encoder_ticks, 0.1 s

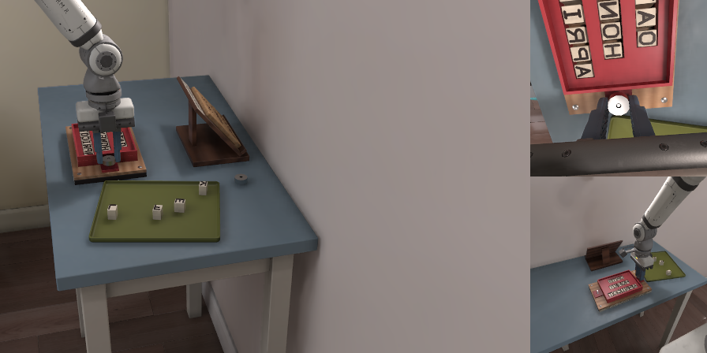R joints -10 21 126 0 32 -80, 463 74 908, 0 0 -100, 100 0 0, 25. Torso joints 496. Base. Camera 368 -1226 1596, 28 82 -49, 95 -30 5
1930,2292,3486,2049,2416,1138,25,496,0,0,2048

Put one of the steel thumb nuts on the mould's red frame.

1931,2293,3486,2050,2414,1293,16,496,0,0,2048
